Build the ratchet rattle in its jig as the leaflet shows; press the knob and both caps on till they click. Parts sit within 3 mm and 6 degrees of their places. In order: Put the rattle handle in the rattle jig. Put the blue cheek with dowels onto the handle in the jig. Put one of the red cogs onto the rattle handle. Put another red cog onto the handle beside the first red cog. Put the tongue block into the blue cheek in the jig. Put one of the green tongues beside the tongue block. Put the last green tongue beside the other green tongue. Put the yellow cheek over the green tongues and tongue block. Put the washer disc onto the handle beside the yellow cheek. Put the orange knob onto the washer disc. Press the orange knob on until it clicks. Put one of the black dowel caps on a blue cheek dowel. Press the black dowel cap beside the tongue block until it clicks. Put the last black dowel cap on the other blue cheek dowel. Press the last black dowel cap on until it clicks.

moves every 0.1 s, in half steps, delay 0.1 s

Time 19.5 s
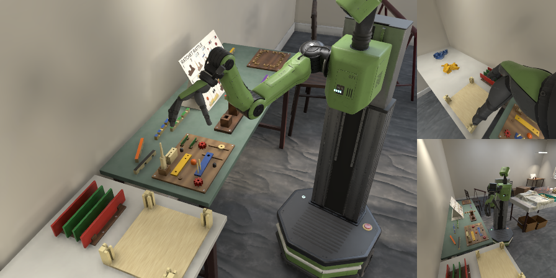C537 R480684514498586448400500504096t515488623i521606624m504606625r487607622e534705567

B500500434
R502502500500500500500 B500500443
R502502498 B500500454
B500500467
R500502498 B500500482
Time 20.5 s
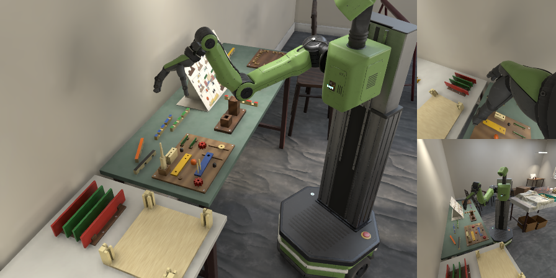C537 R464684559485585450405501530096t515488623i521606624m504606625r487607622e530705597

R500502500500500500500
Ri499500500m500493500r500499500
Ri497500500m500467494r500480501
Ri495500500m501444473r501448487
Ri495500500m502448456r502437457
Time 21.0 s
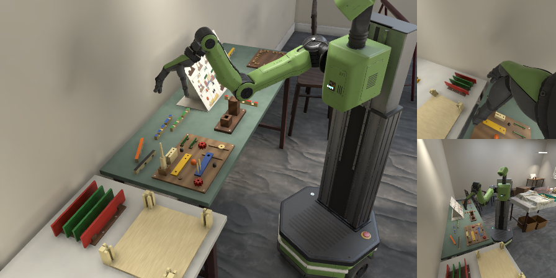C537 R464684559485585450405501530096t515488623i520606624m504596625r487602622e530705597

Rm502470460r502456447
Rm501491477r502484459
Rm501498492r501498485
Rm500500494r500500494
Rm500500496r500500497
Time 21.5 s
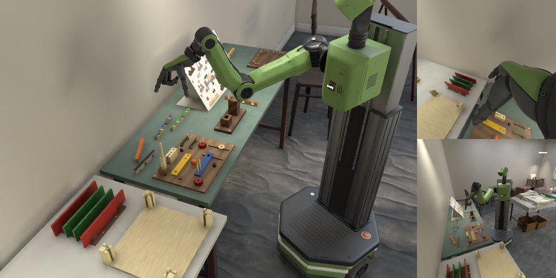C537 R464684559485585450405501530072t515488623i515605624m506544578r490540569e530705597

hold
R498506500t500505502i500490502
R490524501500502500500t500512502i500483502
R480548501498504500500t500511501i500484501
R470572502498506500500t500512500i500489500
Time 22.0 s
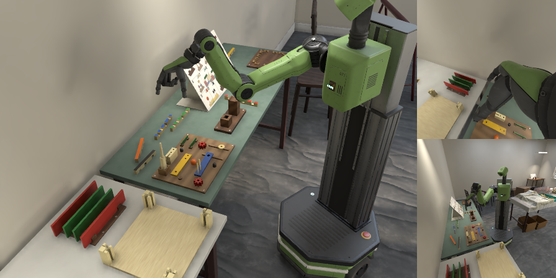C537 R463686559485585450405501531063t515493624i515596626m506544575r490540566e530706598

R464586505498508502500t500509500i500489500
R465594508498508502500t500511500i500488500
R469596512498508502500t500512500i500488500
R471596514498508502500t500510500i500495500
R476598515496508502500t500510500i500495500
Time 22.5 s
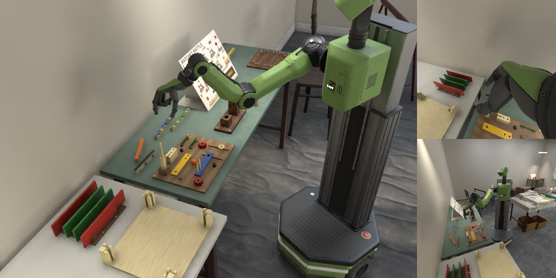C537 R453710561480584450407500538033t515512625i515575626m506544575r490540566e533719603

R480598517498508502500t500509500
R484598520498506502500t500508499i501487498m500500499r500500499
R489592522499506504500t500501500i500498500m500500499r500501500
R493586521t500508498i500491498r500500499
R496576515498502502500t499500500i499505501m500500501r500500501
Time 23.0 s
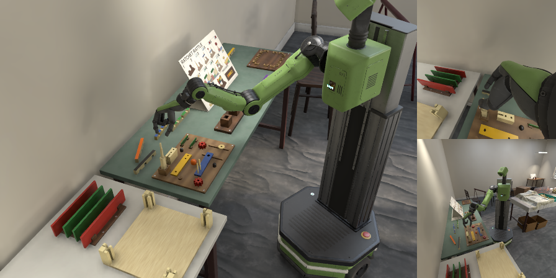C537 R448735566475583450410498543019t515522624i516568625m506544574r490540566e539733611

R497566510
R499556506t500497501
R498546502
R500532500
R500522500
